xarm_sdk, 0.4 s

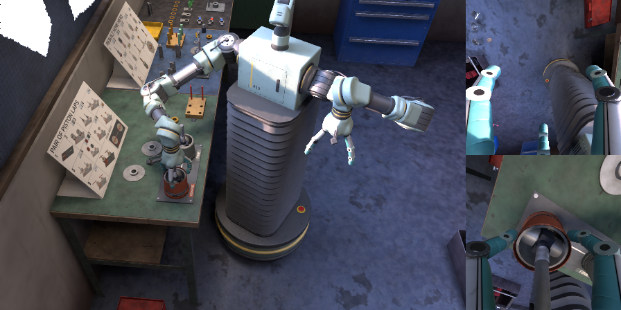R 517 -155 96, 1 1 -100, -87 -49 -2, 89, tips 0 -54 147, 45 25 146, -46 25 147. L 305 369 385, 0 0 -100, 72 -70 0, 142, tips 0 82 147, 71 -41 147, -71 -41 147. Base. Camera 1303 620 1390, -57 -37 -73, -56 83 2
right.set_servo_cartesian([517.2, -155.2, 96.4, -179.1, 0.3, -60.4])
right.set_gripper_position(533)
right.move_thumb(0.0, -54.2, 146.7)
right.move_index(44.5, 25.1, 146.5)
right.move_middle(-46.0, 25.0, 147.0)
left.set_servo_cartesian([304.6, 368.5, 384.8, 180.0, 0.0, 45.7])
left.set_gripper_position(850)
left.move_thumb(0.0, 82.0, 146.6)
left.move_index(71.1, -41.0, 146.5)
left.move_middle(-71.1, -41.0, 146.5)
base.move(0.0, 0.0, 0.0)

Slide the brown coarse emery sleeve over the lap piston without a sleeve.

right.set_servo_cartesian([517.1, -155.4, 96.3, -179.0, 0.3, -60.4])
right.set_gripper_position(633)
right.move_thumb(0.0, -63.3, 146.6)
right.move_index(54.0, 31.0, 146.5)
right.move_middle(-54.4, 29.9, 147.0)
left.set_servo_cartesian([304.6, 368.4, 384.8, 180.1, 0.0, 45.7])
base.move(0.1, 0.0, 0.0)
